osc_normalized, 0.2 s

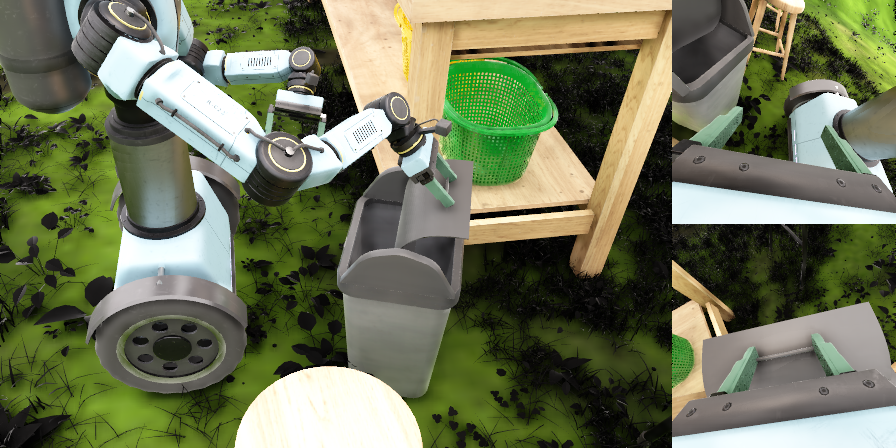R 611 -232 556, 62 -22 -75, -34 -94 0, 75. L 318 59 500, -24 -80 -55, -97 16 19, 110. Camera 222 -1238 1360, 12 75 -65, 99 -15 1

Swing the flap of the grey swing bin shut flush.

[0.028, -0.014, -0.037, 0.001, 0.021, 0.001, -0.15, 0.000, 0.000, 0.000, 0.000, 0.000, 0.000, -1.00]
